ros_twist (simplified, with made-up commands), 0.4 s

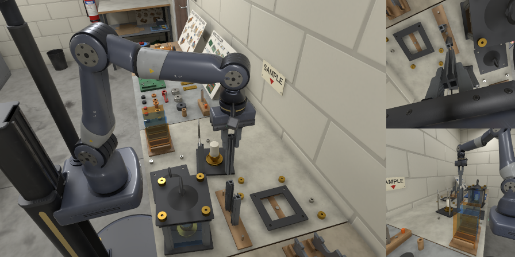R 465 -195 1165, 0 -1 -100, -100 7 0, 23. Base. Camera 257 -685 1652, 16 76 -63, 97 -24 -5

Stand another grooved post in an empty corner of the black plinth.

twist: {linear: {x: -0.014, y: 0.272, z: 0.032}, angular: {x: -0.01, y: 0.00, z: -0.14}}
gripper: {position: 0.000}
cmd_vel: {linear: {x: 0.000, y: 0.000}, angular: {z: 0.000}}
